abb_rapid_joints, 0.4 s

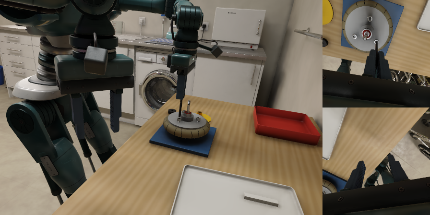R joints 72 96 -77 125 -92 85 -100, 307 -410 182, 0 0 -100, -77 -64 1, 49. L joints 87 -3 -96 77 -91 83 -107, 424 -103 154, 0 -1 -100, -14 -99 1, 5. Torso joints 437. Base. Camera 463 -737 371, -14 91 -38, 98 17 6
T_ROB_R: MoveAbsJ [71.7,96.2,-77.4,125.4,-91.6,84.7,-100.0], vmax, fine, tool0;
T_ROB_R: g_MoveTo 48.7;
T_ROB_L: MoveAbsJ [86.9,-3.4,-95.5,77.3,-91.5,83.5,-107.4], vmax, fine, tool0;
T_ROB_L: g_MoveTo 5.3;
Set_torso [436.9];
Set_base [0.0,0.0,0.0];

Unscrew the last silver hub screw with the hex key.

T_ROB_L: MoveAbsJ [87.1,-3.4,-95.7,76.8,-90.9,83.6,-144.1], vmax, fine, tool0;
T_ROB_L: g_MoveTo 0.0;
Set_base [0.1,0.0,0.0];
